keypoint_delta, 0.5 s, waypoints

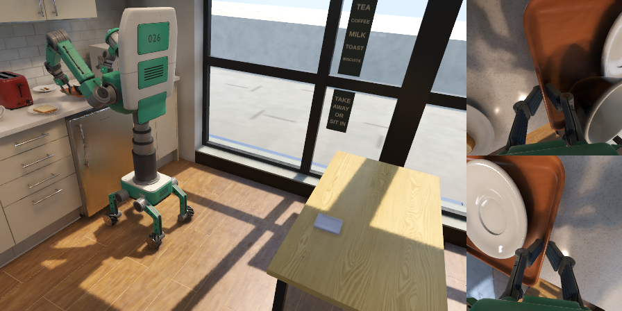R -941 706 2377, -17 93 -31, 47 36 81, 5. L -1088 704 2120, 18 94 30, 47 -35 81, 5. Base. Camera 924, 3 47 88, 100 -6 0

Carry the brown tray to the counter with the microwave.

R483513514502503506497499498 L484513515495503494500499503 B500500500
